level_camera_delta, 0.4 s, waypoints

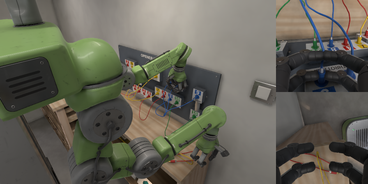R 261 667 491, 0 100 0, -84 0 -54, 22, tips 18 -19 131, 18 19 131, -18 19 130, -18 -19 130. L 191 502 854, -2 96 27, -63 -22 74, 0, tips 19 6 129, 18 -3 129, -18 -11 129, -18 11 129. Base. Camera 805, -3 51 86, 100 6 0

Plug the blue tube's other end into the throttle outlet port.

R488513514500475501502t500499500i500501500m500501500r500499500 L498495497500500500525t500515502i500482501m500491501r500509501 B500500500
